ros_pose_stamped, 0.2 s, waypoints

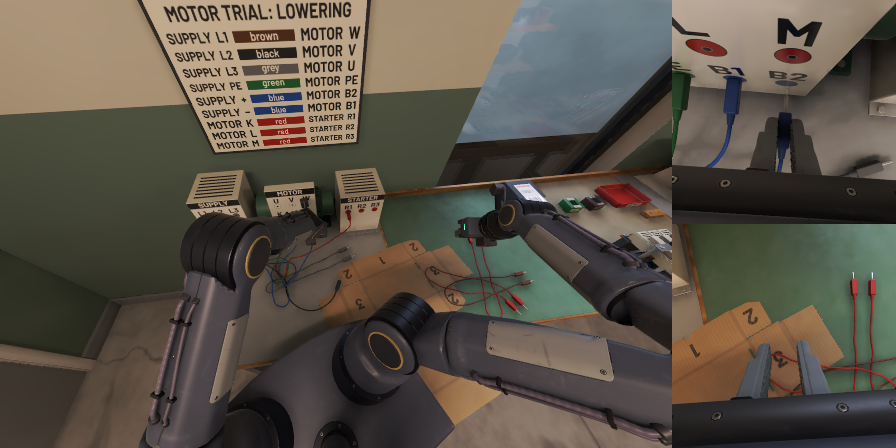R 168 -564 215, 39 -26 -88, -56 -83 0, 24. L 497 -216 69, 42 -19 -89, -41 -91 0, 11. Base. Head -31 52. Camera 36 -42 748, 53 -32 -78, -52 -85 0
right_pose: {position: {x: 0.1680, y: -0.5644, z: 0.2153}, orientation: {x: 0.929, y: -0.283, z: 0.229, w: 0.071}}
right_gripper: {position: 0.0242}
left_pose: {position: {x: 0.4973, y: -0.2164, z: 0.0686}, orientation: {x: 0.950, y: -0.202, z: 0.233, w: 0.050}}
left_gripper: {position: 0.0113}
base: {forward: 0.0000, left: 0.0000, turn_left: 0.000}
head: {pan: -0.550, tilt: 0.899}

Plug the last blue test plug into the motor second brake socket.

right_pose: {position: {x: 0.1677, y: -0.5648, z: 0.2149}, orientation: {x: 0.929, y: -0.283, z: 0.229, w: 0.071}}
left_pose: {position: {x: 0.5127, y: -0.2200, z: 0.0686}, orientation: {x: 0.950, y: -0.202, z: 0.233, w: 0.050}}
left_gripper: {position: 0.0000}
base: {forward: -0.0001, left: 0.0001, turn_left: 0.000}
